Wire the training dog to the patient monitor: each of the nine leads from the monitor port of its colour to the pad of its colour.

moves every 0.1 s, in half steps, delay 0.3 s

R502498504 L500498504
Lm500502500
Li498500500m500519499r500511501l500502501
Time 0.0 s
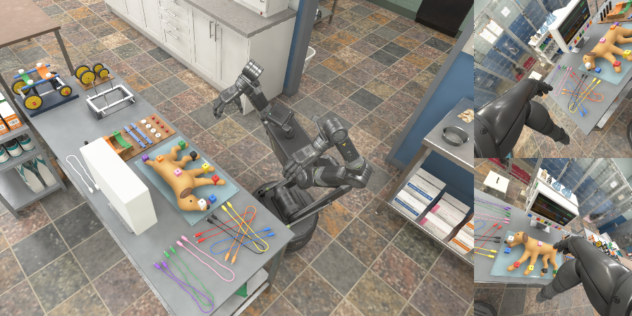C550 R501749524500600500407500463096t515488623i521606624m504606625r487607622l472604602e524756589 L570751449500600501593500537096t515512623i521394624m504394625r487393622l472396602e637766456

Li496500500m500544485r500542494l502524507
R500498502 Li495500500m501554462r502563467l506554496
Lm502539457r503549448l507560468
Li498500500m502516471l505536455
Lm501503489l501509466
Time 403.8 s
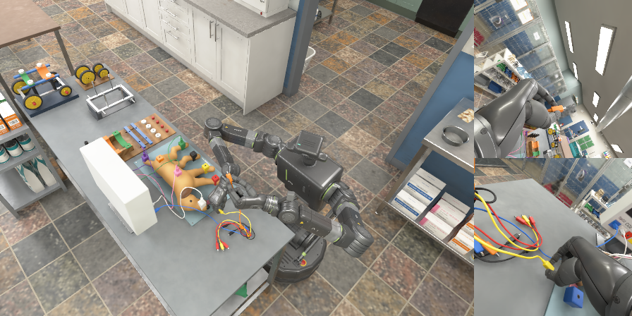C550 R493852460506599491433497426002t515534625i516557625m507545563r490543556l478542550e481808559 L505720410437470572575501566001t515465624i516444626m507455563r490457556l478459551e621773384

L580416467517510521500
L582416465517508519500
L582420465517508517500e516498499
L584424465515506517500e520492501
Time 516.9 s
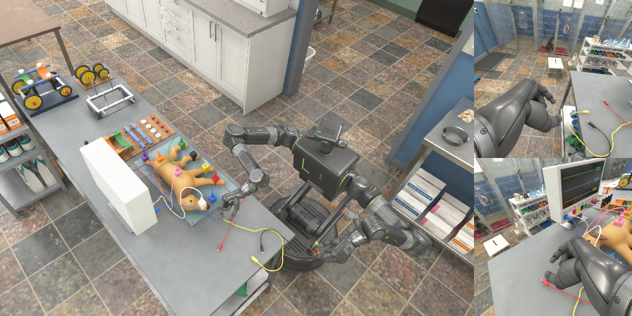C550 R501816431483572433403499524010t514529624i515564625m506543574r490540566l479539560e507791530 L593800386440574530546500589015t515474624i515432626m506457574r490460566l479461559e699808402

R505602486498528500500
R502600496498526500500
R500596496498524500500
R497574492498516500500
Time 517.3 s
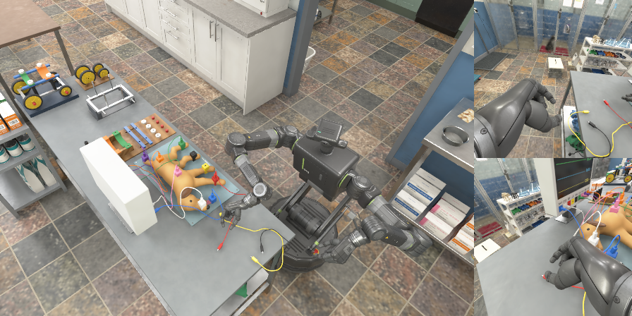C550 R502828426475571435406499535010t514529624i515564625m506543574r490540566l479539560e510796521 L593800386440574530546500589015t515474624i515432626m506457574r490460566l479461559e699808402

R495550490
R498528494
R498516498
R498506500
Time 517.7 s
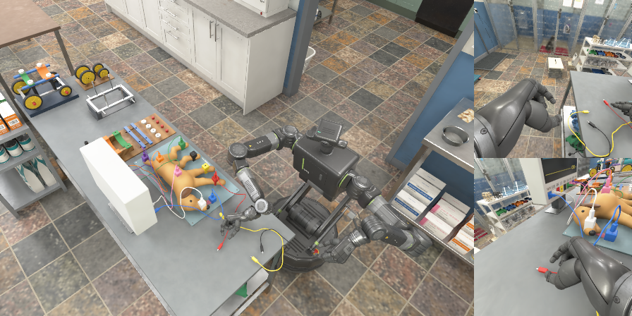C550 R502848424465571439413500550010t514529624i515564625m506543574r490540566l479539560e512806513 L593800386440574530546500589015t515474624i515432626m506457574r490460566l479461559e699808402

hold
hold
hold
R481514487
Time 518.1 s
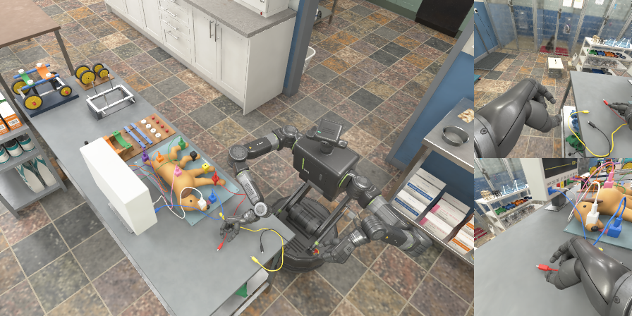C550 R501851423465570438413500550010t514529624i515564625m506543574r490540566l479539560e513809512 L593800386440574530546501589015t515474624i515432626m506457574r490460566l479461559e699808402

R464530472500502500500
R468538476
R485530489
R496520500
R498510502
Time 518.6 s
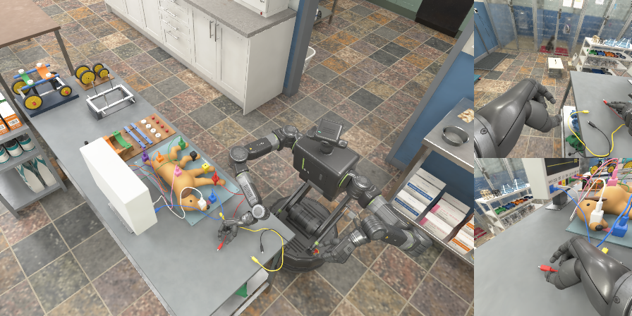C550 R498854420464571439414500550010t514529624i515564625m506543574r490540566l479539560e514811510 L593800386440574530546501589015t515474624i515432626m506457574r490460566l479461559e699808402

R500504502
hold
hold
Rt500500501
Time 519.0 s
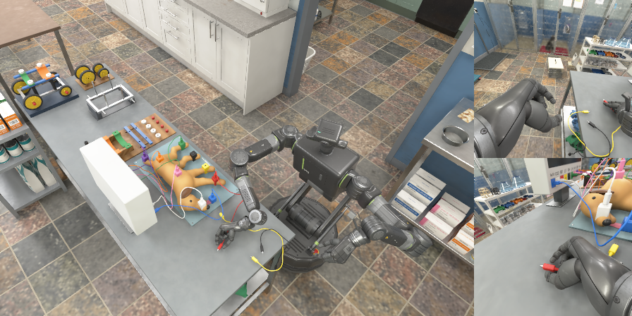C550 R496859418464571439414500551010t514529624i515564625m506543574r490540566l479539560e514813509 L593800386440574530546500589015t515474624i515432626m506457574r490460566l479461559e699808402

hold
Rt500504500i500495500
R500498502t500505500
Rt499505500i500495500
Rt499504500i500495500
Rt499502499i500498499
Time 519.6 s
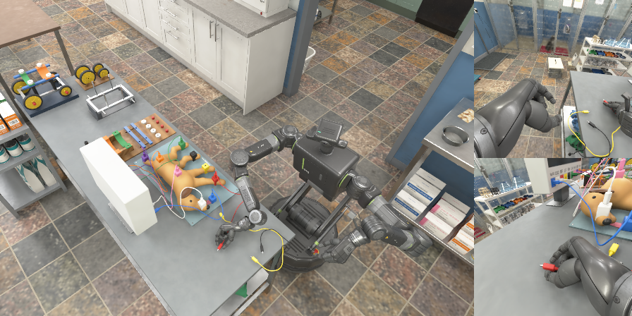C550 R496859418464571439414500551008t516531625i515563626m506543574r490540566l479539560e515813509 L593800386440574530546500589015t515474624i515432626m506457574r490460566l479461559e699808402

Rt500512496i502488496m500500498r500500498l500500498
R500486502t501520493i503481493m500500497r500500497
R500468502t500514496i502487496m500500497r500500497l501500497
R500442504t501513496m500500497r500500497
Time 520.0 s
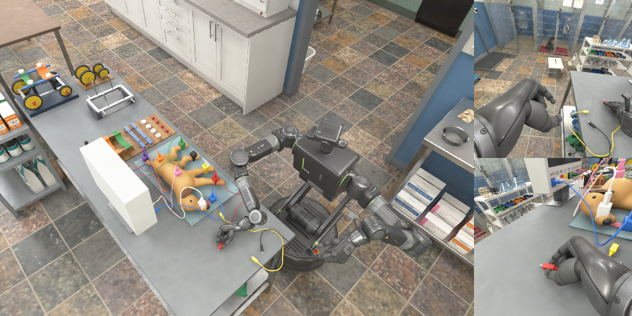C550 R496859418464571439414500551002t516534625i516559626m506543574r490540566l479539560e515813509 L593800386440574530546500589015t515474624i515432626m506457574r490460566l479461559e699808402

R498418504498502498500m500500497r500500497l501501497
R492400507498504496500m500500497r500500497
R487388511498506496500
R479386519498506496500m500500497r500500497l500500498
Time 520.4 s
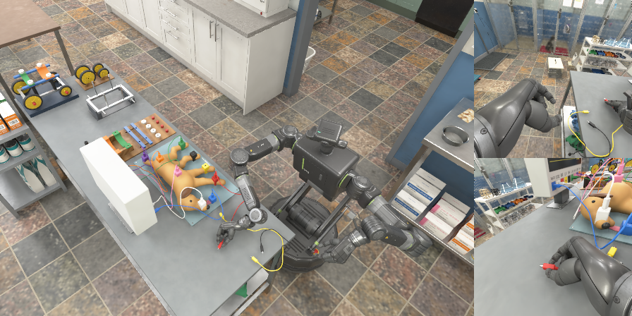C550 R496854418464571439414500551001t515535624i516558626m506544571r490540563l479539557e514811509 L593800386440574530546500589015t515474624i515432626m506457574r490460566l479461559e699808402

R471386524496506496500
R462388531496506494500m500500497r500501497l500500498
R458392533498506494500
R452394537498508494500m500500497l500501499
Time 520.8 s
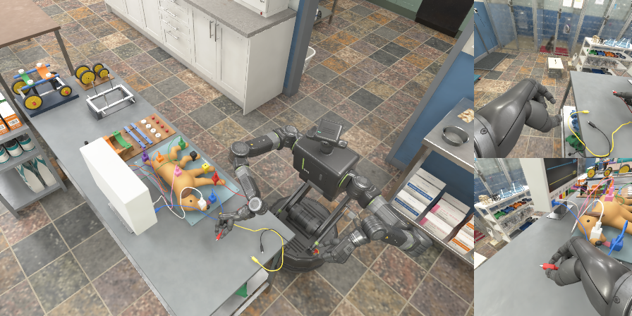C550 R494834420464571439415503553001t515535624i516558626m506544568r490540560l479540554e514800511 L593800386440574530546500589015t515474624i515432626m506457574r490460566l479461559e699808402

R450398539498508496500
R447402542496506496500m500501498r499501499l500501499
R445400544496506496500
R447402544496506496500
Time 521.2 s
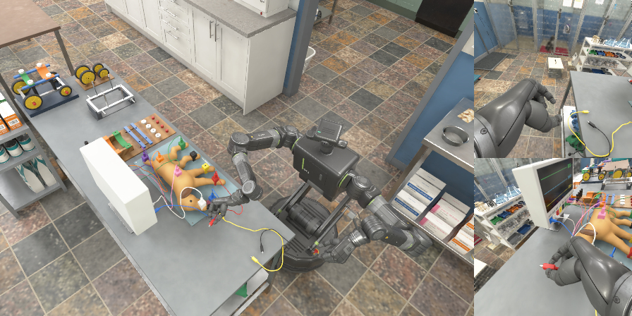C550 R485812426464571439418507557001t515535624i516558626m506544564r490541557l479540552e514790517 L593800386440574530546500589015t515474624i515432626m506457574r490460566l479461559e699808402

R445402546496506496500r500502499l500501500
R445410552498506496500
R442420562498506496500
R443446578496508496500
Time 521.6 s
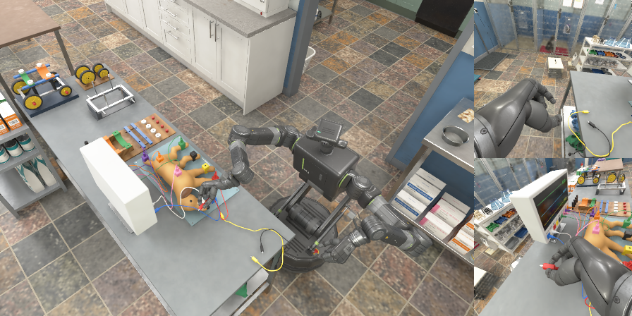C550 R474792434464571439421511560001t515535624i516558626m507545563r490542556l478541551e514782522 L593800386440574530546500589015t515474624i515432626m506457574r490460566l479461559e699808402

R448484594496506494500
R456524601496506494500
R468554598498506496500
R482576587498506496500
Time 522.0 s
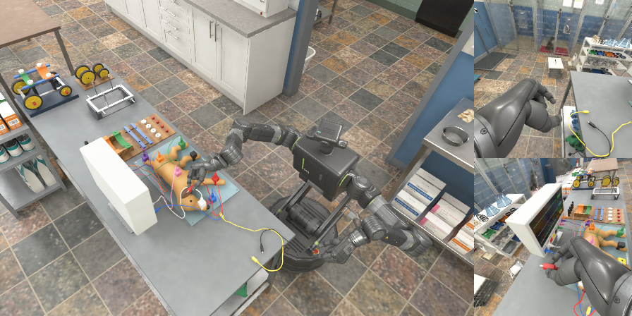C550 R463777445463571439424515563001t515535624i516558626m507545563r490543556l478542551e515776527 L593800386440574530546500589015t515474624i515432626m506457574r490460566l479461559e699808402

R487584581498506494500
R489588575498506494500t502515495i503485494
R485594571498508494500t501513496i502487496
R478600560498506494500
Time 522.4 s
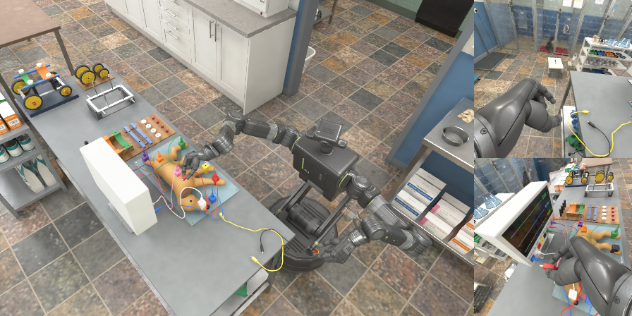C550 R456786464463570439427519566001t515535624i516558626m507545563r490543556l478542551e507783545 L593800386440574530546500589015t515474624i515432626m506457574r490460566l479461559e699808402

R471604544498506494500
R476582528498504496500
R487542513
hold
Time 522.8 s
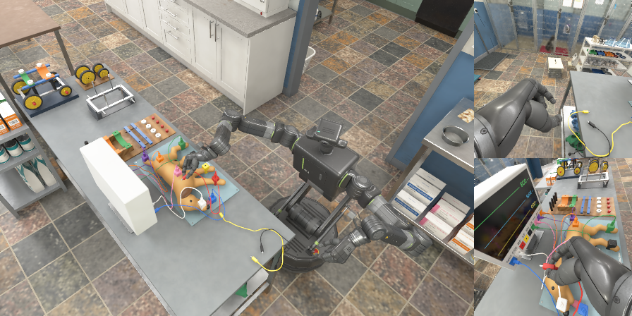C550 R453805478463571440431523569001t515535624i516558626m507545562r490543556l478542551e503794561 L593800386440574530546500589015t515474624i515432626m506457574r490460566l479461559e699808402

hold
hold
hold
hold
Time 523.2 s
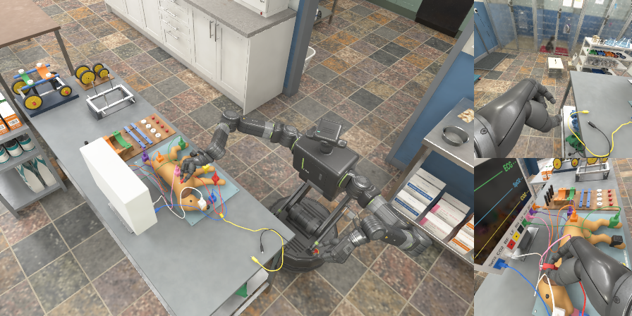C550 R449816481463570440433524570001t515535624i516558626m507545562r490543556l478542551e502799565 L593800386440574530546500589015t515474624i515432626m506457574r490460566l479461559e699808402

B504498500
B514494500
R498500500 B528488500
R492506499500500498500 B541483500
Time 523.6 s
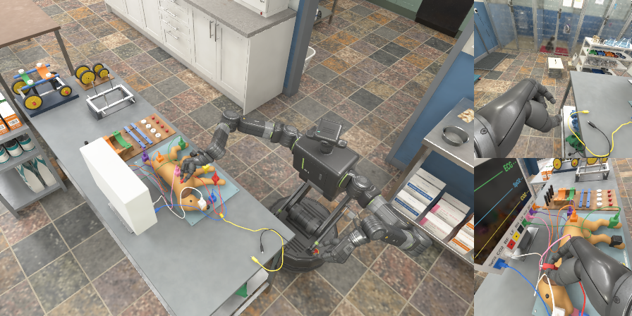C550 R449816481463571440433524570001t515535624i516558626m507545562r490543556l478542551e502799565 L593800386440574530546501589015t515474624i515432626m506457574r490460566l479461559e699808402

B548480500
R494504498 B549479500
B542482499
B530487499
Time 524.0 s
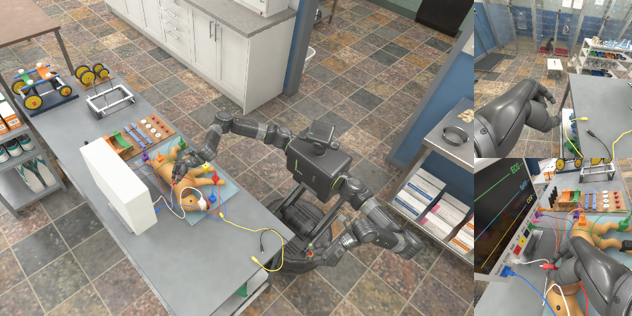C550 R437816476463571440433525570001t515535624i516558626m507545562r490543556l478542551e492799561 L580800382440574530546501589015t515474624i515432626m506457574r490460566l479461559e688808398

B514494500
hold
hold
hold
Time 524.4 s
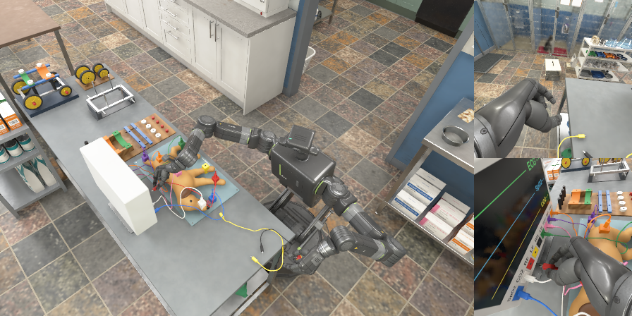C550 R418817470464571440433525570001t515535624i516558626m507545562r490543556l478542551e473799555 L561800375441574531546500589015t515474624i515432626m506457574r490460566l479461559e670808391

hold
hold
hold
hold
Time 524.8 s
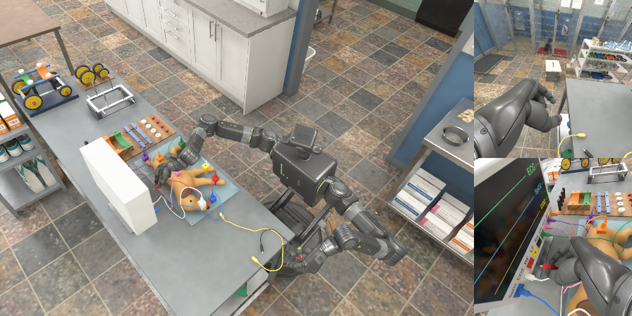C550 R421815471463570439433525570001t515535624i516558626m507545562r490543556l478542551e473799555 L564799376440574530546501589015t515474624i515432626m506457574r490460566l479461559e670808391

hold
hold
hold
R484530493500502498500
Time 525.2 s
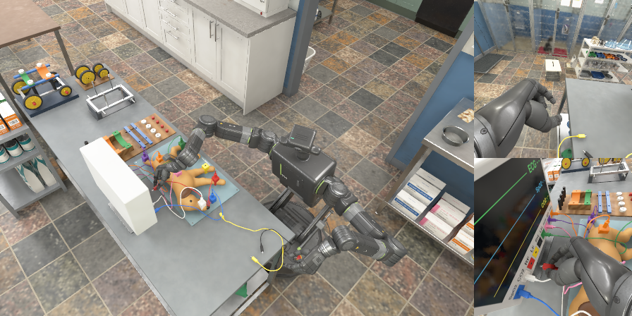C550 R420816470463571440433525570001t515535624i516558626m507545562r490543556l478542551e473799554 L563800375440574530546500589015t515474624i515432626m506457574r490460566l479461559e669808391

R467560484498504498500
R465564480
R475540484t501514496i502485495
R483520489t502517494i503483493
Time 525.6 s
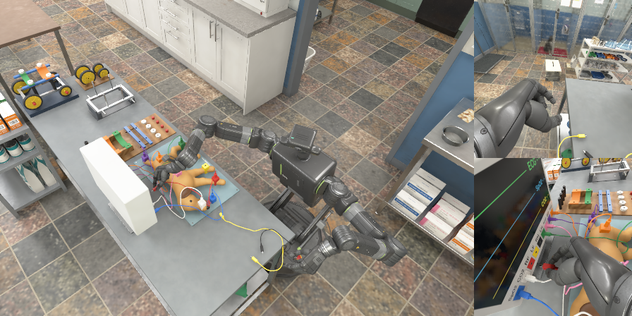C550 R418820469463571440434525570001t515535624i516558626m507545562r490543556l478542551e473799554 L563800375440574530546501589015t515474624i515432626m506457574r490460566l479461559e669808391

R492512493t501513496i502487495
R496504496
hold
hold
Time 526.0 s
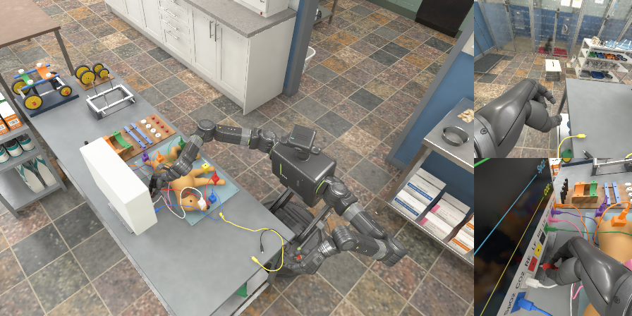C550 R412828466463570440434526571001t515535625i516558626m507545562r490543556l478542551e472803550 L563800375440574530546500589015t515474624i515432626m506457574r490460566l479461559e669808391

hold
R496496494502508498500
R489496489502514498500
R489498485502512498500
R489498491
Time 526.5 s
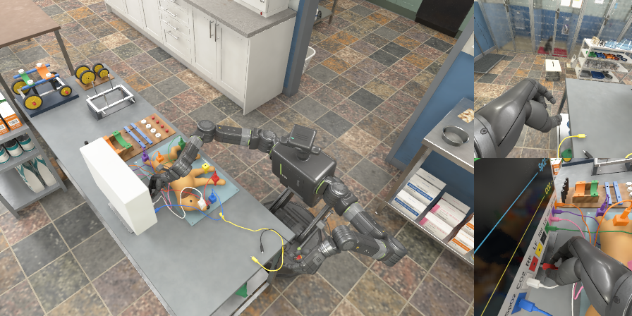C550 R412829465463570440434526571001t515535625i516558626m507545562r490543556l478542551e472804549 L563800375440574530546500589015t515474624i515432626m506457574r490460566l479461559e669808391

R492498495500502500500
R492496495
R493498492
R493498492
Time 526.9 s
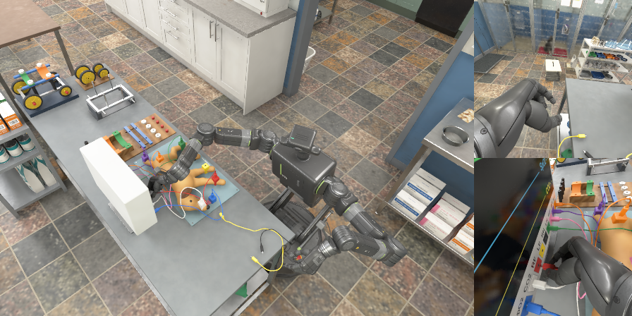C550 R410829463460572443440526575001t515535625i516558626m507545562r490543556l478542551e471803543 L563800375440574530546500589015t515474624i515432626m506457574r490460566l479461559e669808391

R496500494t503515495i503486495
Rt504517494i503483494
Rt504519493i503481492
Rt504521492i503478491
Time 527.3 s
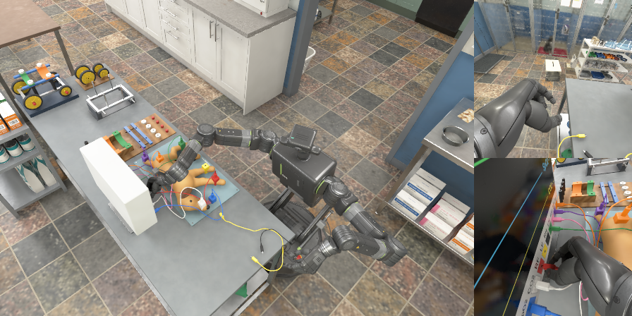C550 R408828462459572444440526576001t514536624i516558626m507545562r490543556l478542551e472803541 L563800376440574530546501589015t515474624i515432626m506457574r490460566l479461559e669808391

Rt505524491i505476490
R498498496t506527488i503472486
R497498492t507527488i501471486
R497498490t509528487i506472486
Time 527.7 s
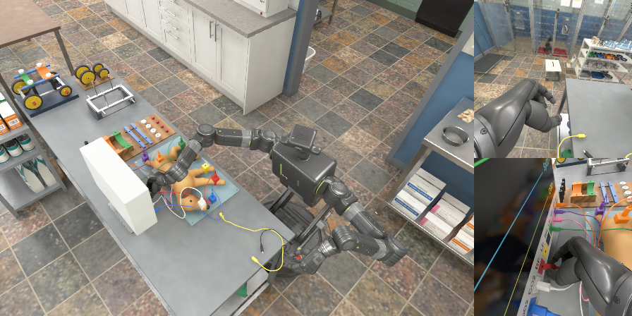C550 R408828461459572444440526576000t514537624i518558626m506545562r490543556l478542551e472803541 L563800376440574530546501589015t515474624i515432626m506457574r490460566l479461559e669808391

R497500488
R495502486
R495502486
R497500486
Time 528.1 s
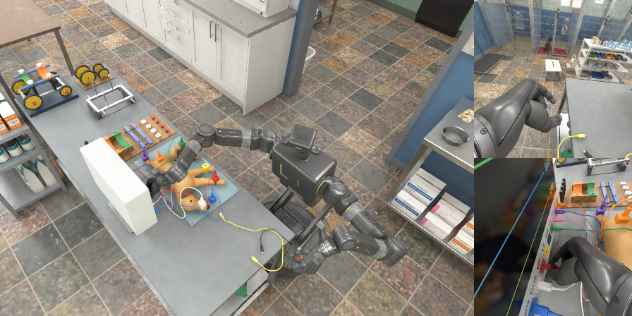C550 R408828461459572444440526576000t512537624i516558626m506545562r490543556l478542551e472803540 L563800376440574530546501589015t515474624i515432626m506457574r490460566l479461559e669808391

R499500488
R499500488t509526489
R497504488
hold
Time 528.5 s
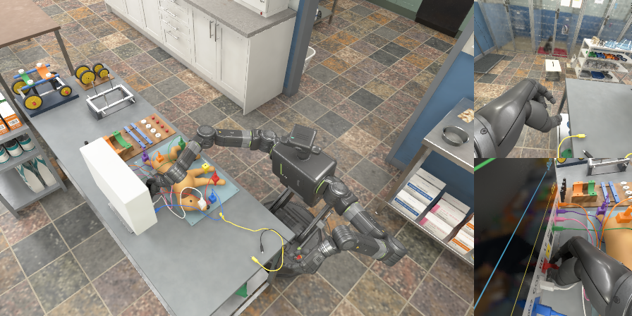C550 R407828460459572444441526576000t512538623i516559626m507545562r490543556l478542551e472802538 L563800376440574530546501589015t515474624i515432626m506457574r490460566l479461559e669808391

R495502490
R495500490
R495498490t511526488
hold
R497500488
hold
